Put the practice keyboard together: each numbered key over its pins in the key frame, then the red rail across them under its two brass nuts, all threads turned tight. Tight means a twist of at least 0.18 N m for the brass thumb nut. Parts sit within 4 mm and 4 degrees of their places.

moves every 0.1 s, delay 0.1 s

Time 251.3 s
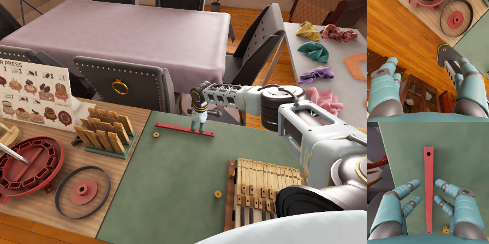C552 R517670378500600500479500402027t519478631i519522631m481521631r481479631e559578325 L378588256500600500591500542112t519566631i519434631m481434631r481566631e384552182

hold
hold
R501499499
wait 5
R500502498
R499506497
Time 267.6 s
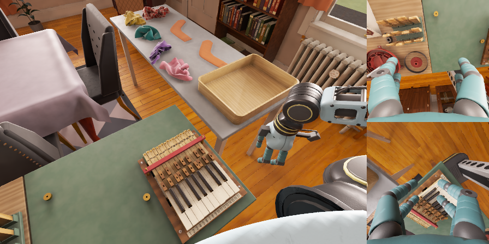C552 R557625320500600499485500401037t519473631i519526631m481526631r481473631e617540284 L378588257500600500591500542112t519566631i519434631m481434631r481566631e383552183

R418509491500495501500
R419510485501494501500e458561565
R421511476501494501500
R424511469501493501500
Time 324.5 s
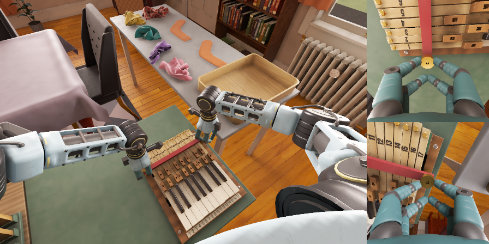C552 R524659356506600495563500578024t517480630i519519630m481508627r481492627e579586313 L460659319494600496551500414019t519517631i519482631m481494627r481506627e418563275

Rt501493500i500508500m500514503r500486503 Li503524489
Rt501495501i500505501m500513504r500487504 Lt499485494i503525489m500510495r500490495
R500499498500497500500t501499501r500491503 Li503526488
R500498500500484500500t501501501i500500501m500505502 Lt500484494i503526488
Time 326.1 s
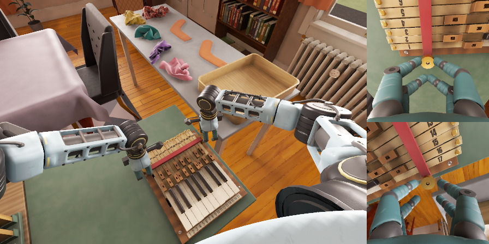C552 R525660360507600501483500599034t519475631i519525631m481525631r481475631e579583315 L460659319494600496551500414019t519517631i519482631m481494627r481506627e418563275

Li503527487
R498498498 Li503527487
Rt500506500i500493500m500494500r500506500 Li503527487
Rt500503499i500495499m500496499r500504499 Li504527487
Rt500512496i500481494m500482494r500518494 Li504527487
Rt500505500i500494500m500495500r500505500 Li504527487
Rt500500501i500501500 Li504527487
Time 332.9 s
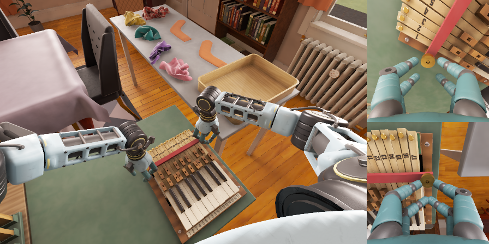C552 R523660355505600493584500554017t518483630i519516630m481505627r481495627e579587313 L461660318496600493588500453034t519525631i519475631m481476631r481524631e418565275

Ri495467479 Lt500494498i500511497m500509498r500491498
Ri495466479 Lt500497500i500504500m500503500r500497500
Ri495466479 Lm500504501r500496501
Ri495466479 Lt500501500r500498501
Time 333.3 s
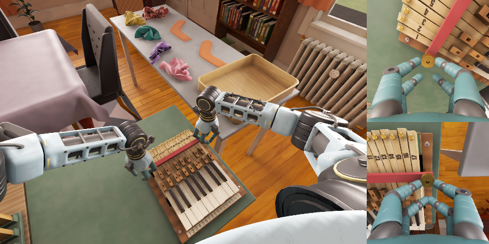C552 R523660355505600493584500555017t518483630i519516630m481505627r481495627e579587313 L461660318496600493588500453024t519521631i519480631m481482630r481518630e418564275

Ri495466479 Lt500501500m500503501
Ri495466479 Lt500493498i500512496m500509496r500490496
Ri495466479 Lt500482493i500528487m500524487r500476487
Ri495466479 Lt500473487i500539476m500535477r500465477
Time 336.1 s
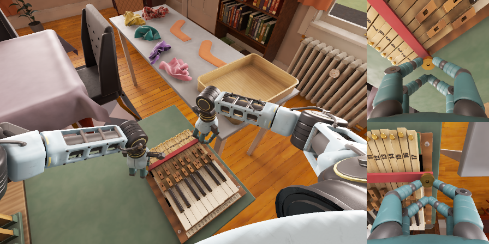C552 R522660355504600493584500555017t518483630i519516630m481505627r481495627e578587313 L460659322493600500492500400016t520516629i519484630m481495626r481505626e418563276

Ri494466478 Lt498479490i501535478m500523485r500477485
Rt501510497i497481492m500489495r500511495 Lt499489496i500520491m500512493r500488493
Rt500499500i500499500m500501500r500501500 Lt500499500i500499500m500500499r500500499
Rt500498500i500502500m500502500r500498500 Lt500502500i500498500m500498500r500502500
Rt500496500i500504500m500504500r500496500 Lt500504500i500496500m500496500r500504500
Rt500492500i500507499m500512501r500487501 Lt499508500i500493500m500488502r500513502
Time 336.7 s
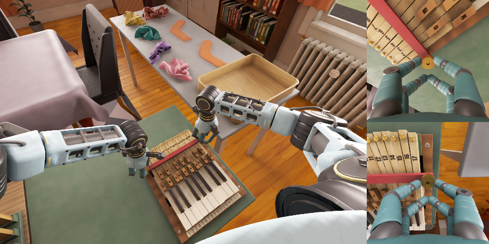C552 R522659356504600493584500554024t518480630i519520631m481508627r481493627e578587313 L459660322492600500492500400023t521520630i519481631m481492627r481507627e419563275

Ri500507500m500515503r500485503 Lt499509500i500492500m500485503r500515503
Rt501496500i500507499m500515503r500485503 Lt498509501m500486503r500515503
Ri500503500r500490502 Lt498502501i500497500m500490503r500510503
Ri500501500m500506501r500493501 L501498498t499499501m500494502r500507502
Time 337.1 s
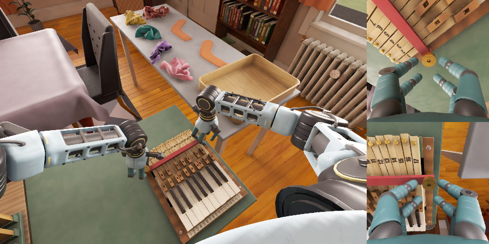C552 R523659355504600493584500554038t519474630i519528631m481523630r481477630e579587313 L459659322492600500492500400039t519528631i519473631m481477630r481523630e419563275

R500498499t500500501m500504501r500496501 Lm500496501
R499495499i500499501 L499495499
R499489499 L499490499m500498500
R500479498 L499479498
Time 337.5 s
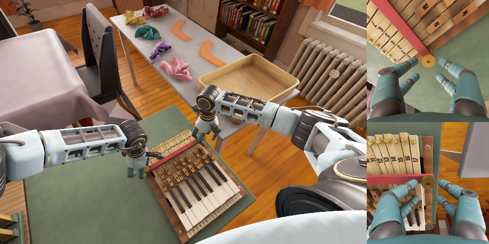C552 R523658355504600493584500555037t519473631i519527631m481526631r481474631e580586313 L459658322492600500492500400037t519527631i519473631m481474631r481526631e419562275

R501468497 L500468496
R502457492 L499457492
R503449486 L498450485
R506447479 L496447478
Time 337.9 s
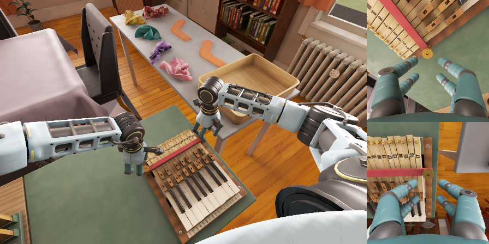C552 R523645354504600494584500554037t519473631i519527631m481526631r481474631e584582313 L459645320492600501492500400037t519527631i519473631m481474631r481526631e414553274

R508450472 L495450471e477464487
R509459469 L495458468
R509470470 L496470468
R507482476 L497482475
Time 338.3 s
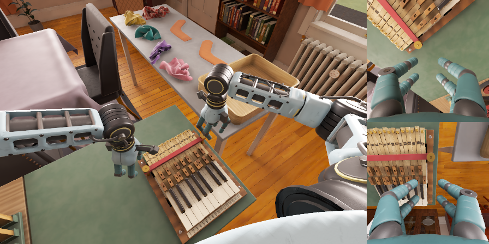C552 R527630344504600494584500555037t519473631i519527631m481526631r481474631e592576311 L458629310492600501492501400037t519527631i519473631m481474631r481526631e406542270

R504491486 L498492485
hold
R500499498
hold
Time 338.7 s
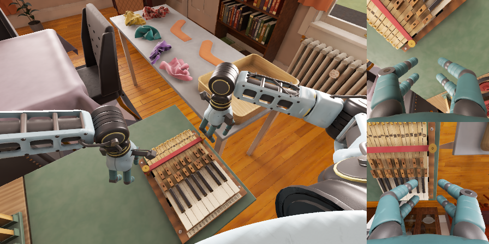C552 R528628341504600493584500554037t519473631i519527631m481526631r481474631e594575310 L458628307492600501492500400037t519527631i519473631m481474631r481526631e405540268

hold
hold
hold
L500499498
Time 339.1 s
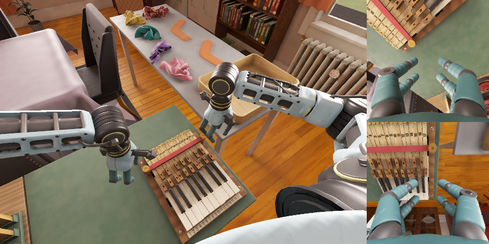C552 R528628341504600493584500554037t519473631i519527631m481526631r481474631e594575310 L458628307492600500492500400037t519527631i519473631m481474631r481526631e405541268

hold
hold
hold
hold
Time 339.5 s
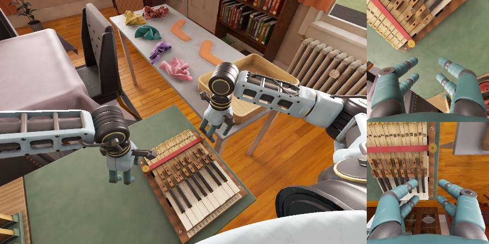C552 R528628341504600493584500554037t519473631i519527631m481526631r481474631e594575310 L458628307492600500492500400037t519527631i519473631m481474631r481526631e405540268

hold
hold
hold
hold
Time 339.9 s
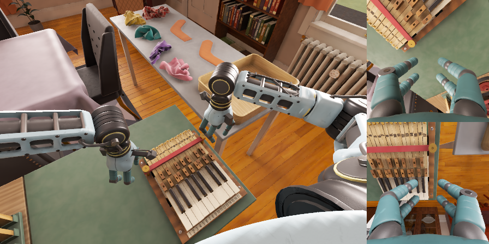C552 R528628341504600493584500554037t519473631i519527631m481526631r481474631e594575310 L458628307492600500492500400037t519527631i519473631m481474631r481526631e405540268

done
